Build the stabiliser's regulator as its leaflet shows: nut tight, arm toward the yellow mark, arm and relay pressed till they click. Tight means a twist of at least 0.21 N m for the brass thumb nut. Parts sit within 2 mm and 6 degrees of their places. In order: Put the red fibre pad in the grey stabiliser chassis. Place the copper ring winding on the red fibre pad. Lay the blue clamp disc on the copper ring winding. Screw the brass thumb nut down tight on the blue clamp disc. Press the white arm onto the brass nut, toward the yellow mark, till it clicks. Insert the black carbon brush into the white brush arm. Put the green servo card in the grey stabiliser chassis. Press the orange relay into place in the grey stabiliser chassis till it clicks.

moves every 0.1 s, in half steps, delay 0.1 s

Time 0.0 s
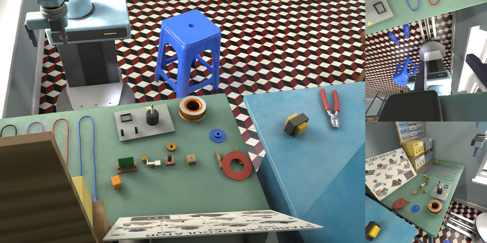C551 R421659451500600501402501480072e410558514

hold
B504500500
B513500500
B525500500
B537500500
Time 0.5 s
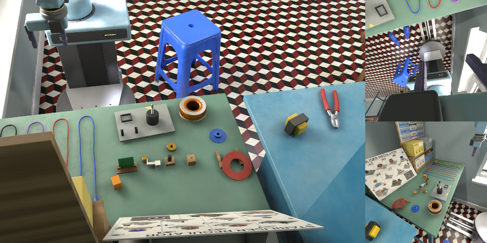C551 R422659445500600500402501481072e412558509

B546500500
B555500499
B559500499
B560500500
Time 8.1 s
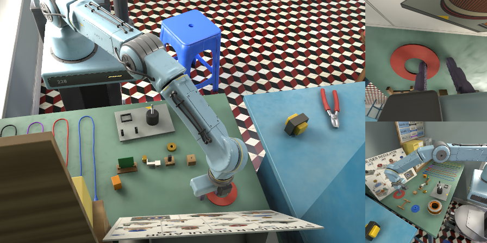C551 R536718362499600501407499464029e483640417

hold
hold
hold
R502498500
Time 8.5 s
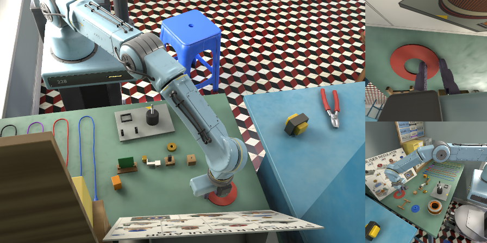C551 R536718362499600501407499464023e483640417

R502486500
R498468502
R493444507
R486430516
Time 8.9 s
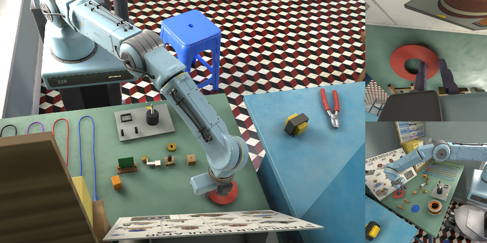C551 R535713362499600500407499464023e482633418

R474430530
R464436542
R453442553
R445452563
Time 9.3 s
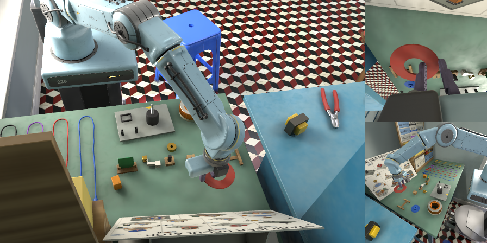C551 R530700368499600500407499464023e479616421

R440460570
R436468574
R431474579
R429480583500500500500
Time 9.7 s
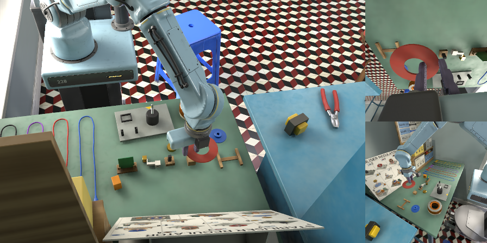C551 R517691383499600500407499464023e470593430

R429486581
R427490584
R429496581
R433504579
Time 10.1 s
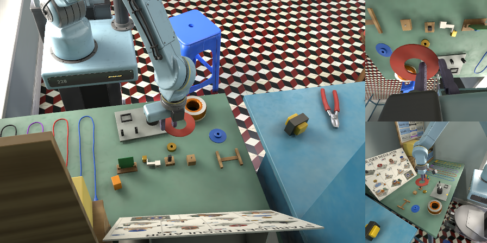C551 R501687401500600500407500464023e461577441

R436508574
R443512565
R455518551
R467524537500500498500
